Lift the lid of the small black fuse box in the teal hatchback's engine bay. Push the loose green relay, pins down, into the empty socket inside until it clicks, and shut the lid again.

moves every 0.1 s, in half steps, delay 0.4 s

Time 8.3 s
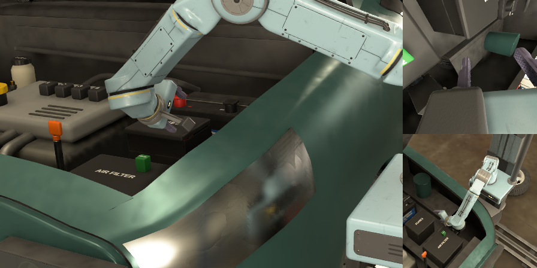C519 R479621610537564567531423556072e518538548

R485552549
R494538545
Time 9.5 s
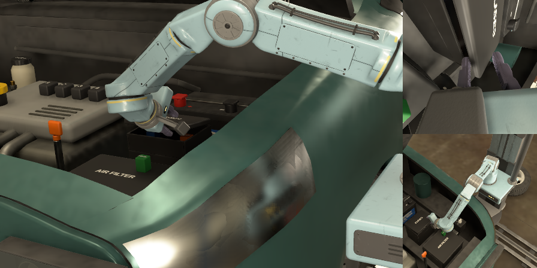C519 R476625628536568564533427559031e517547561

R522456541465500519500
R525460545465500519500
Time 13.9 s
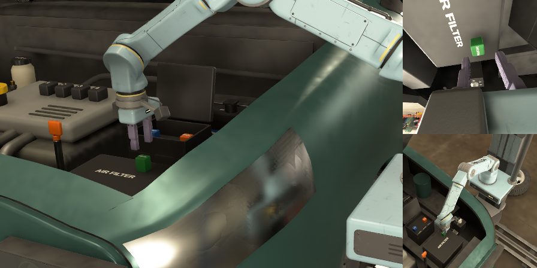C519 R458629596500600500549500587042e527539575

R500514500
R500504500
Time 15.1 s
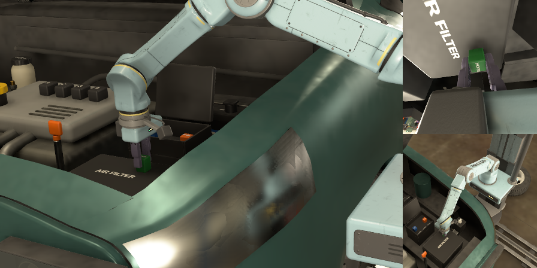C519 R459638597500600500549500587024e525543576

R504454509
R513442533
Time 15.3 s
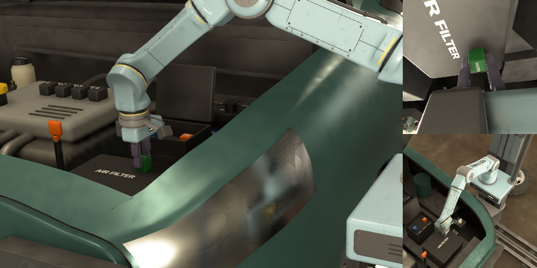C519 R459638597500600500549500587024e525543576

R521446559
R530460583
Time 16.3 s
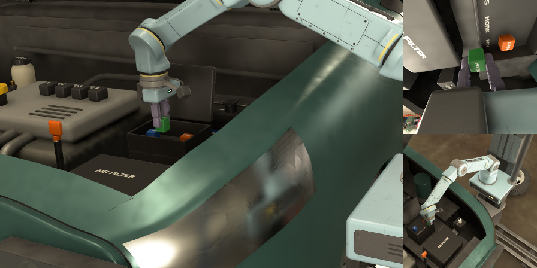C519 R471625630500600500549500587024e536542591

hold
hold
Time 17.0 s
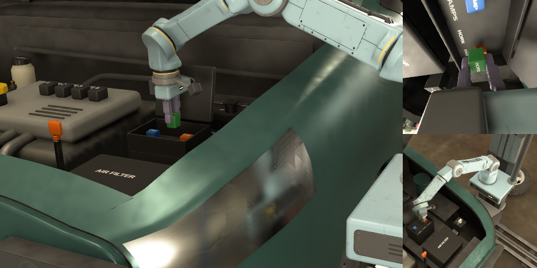C519 R475627640500600500549500587024e537547596

R488548516
R493542508
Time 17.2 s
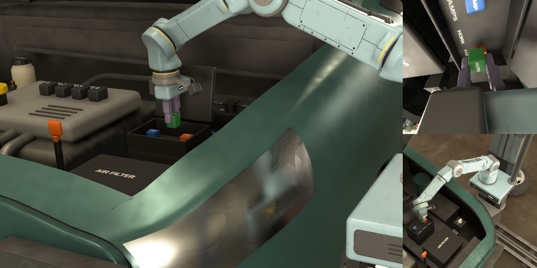C519 R475628640500600500549500587024e537549597

R499536502
R500528500
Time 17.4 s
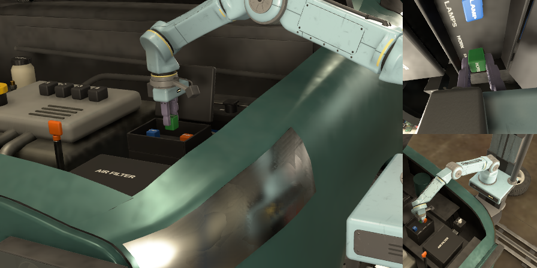C519 R473633644500600500549500587024e535556598

R500526500
R501524498
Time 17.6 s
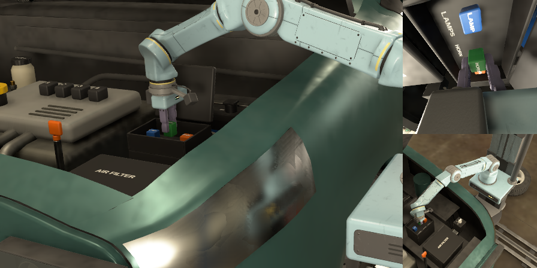C519 R472638645500600500549500587024e534560599

R501534498
R501542498
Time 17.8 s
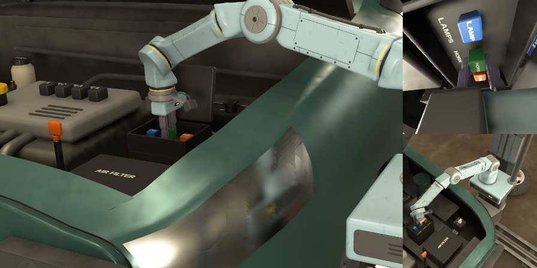C519 R472640644500600500549500587024e533562599

R502546497
R501534498
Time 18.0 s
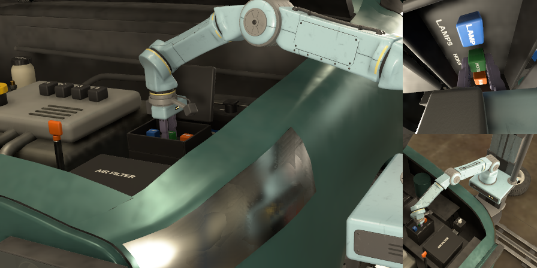C519 R472641645500600501550499587024e533562599

R500520500
R500508500
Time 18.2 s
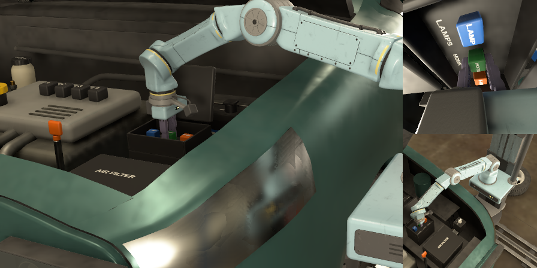C519 R472641644500600501550499587024e533563599

R500496500
R500494500
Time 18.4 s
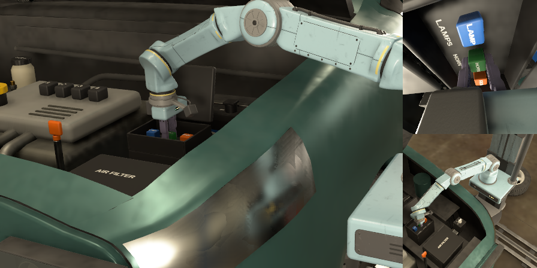C519 R472641644500600501550499587024e533562599

hold
hold
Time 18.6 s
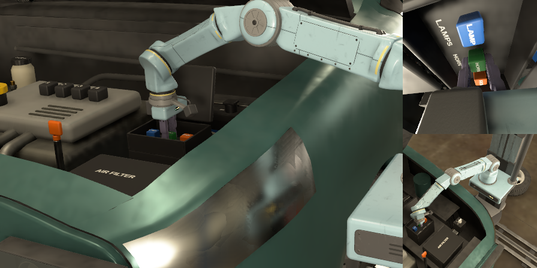C519 R472641644500600500550499587024e533562599

R500500500500500500500
hold
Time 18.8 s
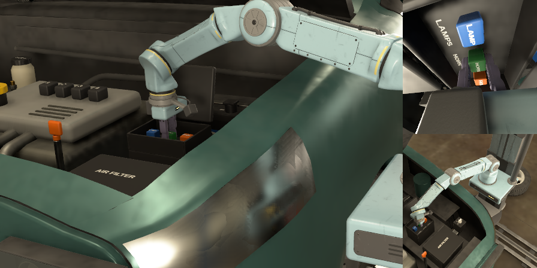C519 R472641644500600500550500587024e533562599

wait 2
R500500500500500500510
hold
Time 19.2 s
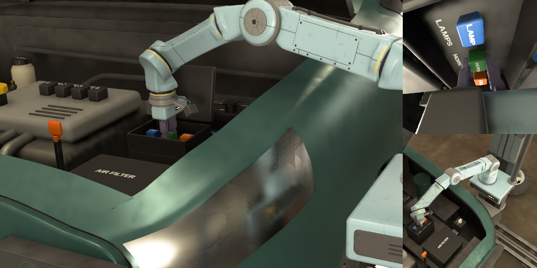C519 R472641644500600500550500587024e533562599

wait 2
R500490500
R498466499
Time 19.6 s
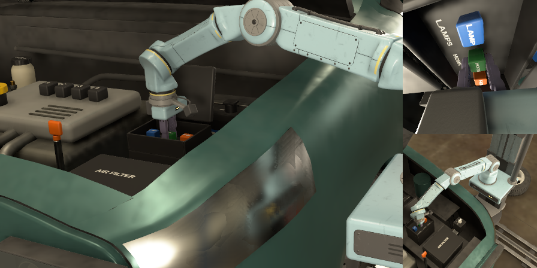C519 R472641644500600500550499587033e533562599

R502438497499500502500
R512416496
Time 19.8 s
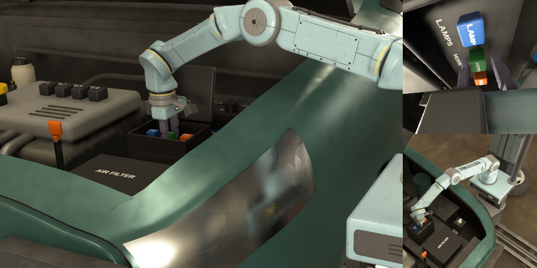C519 R472641644500600500550500587035e533562599

R520406498500500500504
R522400499
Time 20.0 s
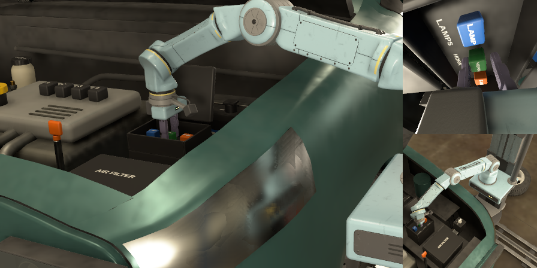C519 R472640644500600500550500587035e533560598

R523398500
R527398502
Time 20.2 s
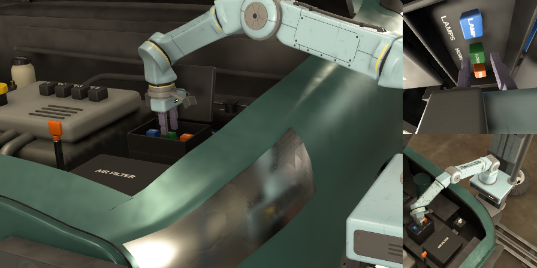C519 R472632644499600500550500587034e535553598

R532404512
R544420531
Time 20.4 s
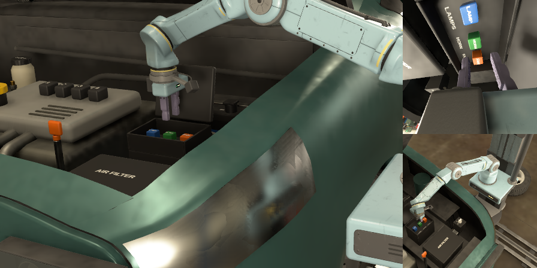C519 R474621644499600500550500587039e538545596

R554442553
R561468569
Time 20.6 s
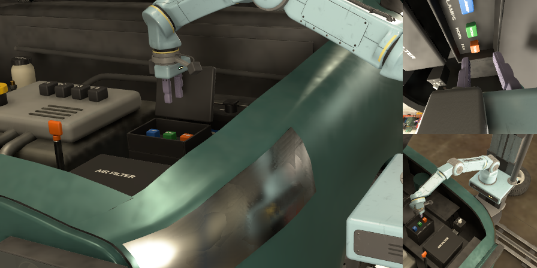C519 R477610644500600500550500587038e541538595

R555496568
R535526542
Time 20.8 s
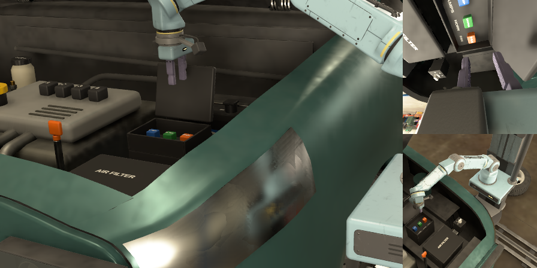C519 R481600645500600500550500587038e545534595

R516542516
R503542499
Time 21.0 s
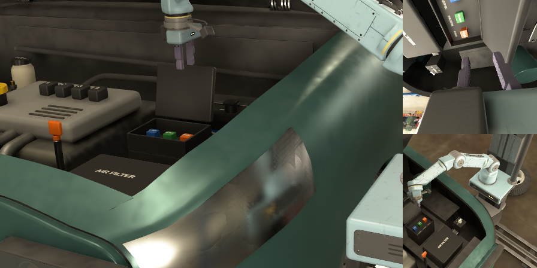C519 R488594652500600500550500587038e548534598

R497532493
R496516495
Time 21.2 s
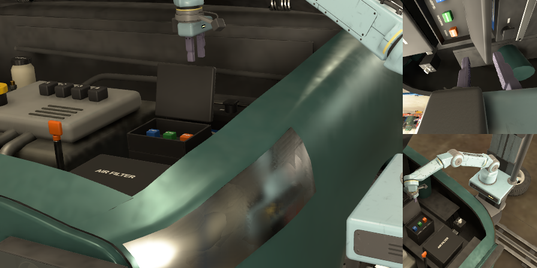C519 R493595659500600500550500587039e550535601

hold
R500500500
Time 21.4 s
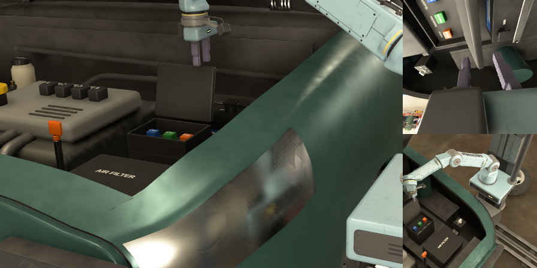C519 R494601660500600500550500587038e550536602

hold
R495500492501500498490
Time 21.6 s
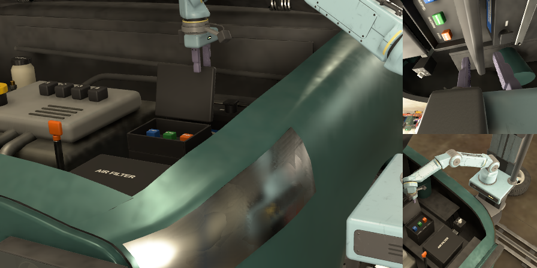C519 R494603659500600500550500587038e550536602

R486502473507500497500
R475504455514500492490
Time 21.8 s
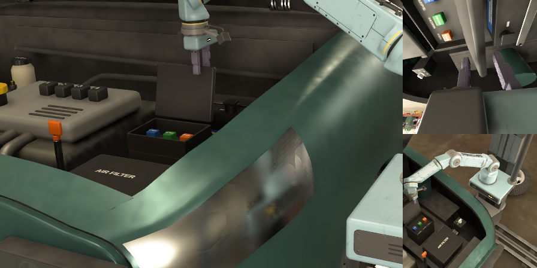C519 R494603659500600500550500587038e550536602

R472506449523500486500
R471514450529500482500
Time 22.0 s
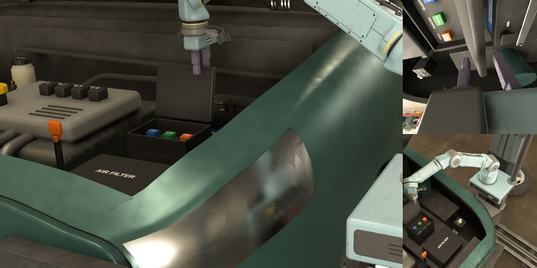C519 R493603658501600501550499587031e550536601

R472516453535498481500
R476520455535498481500e453496437
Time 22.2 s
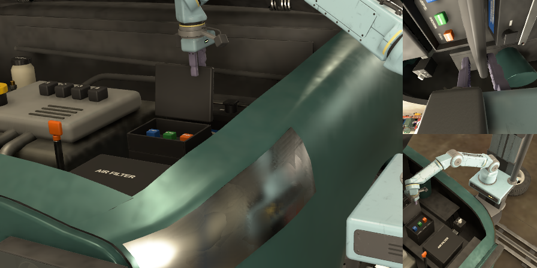C519 R491603654503600505550494587026e548533597

R476524458532500482500e454506440
R477530461533500480500e446518438
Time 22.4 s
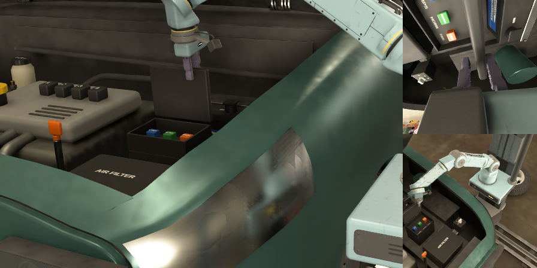C519 R487605647511598519548478585026e543531590

R477534461535500481500
R480540463534500483503
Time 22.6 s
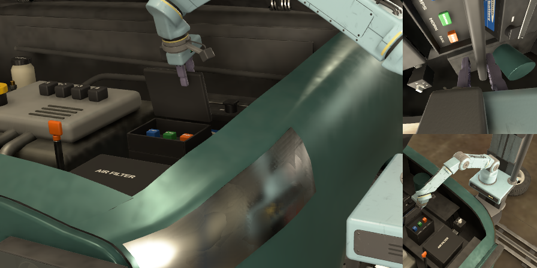C519 R484607642517593531546464581026e538530583

R479546464532500482500
R479552464530500481503
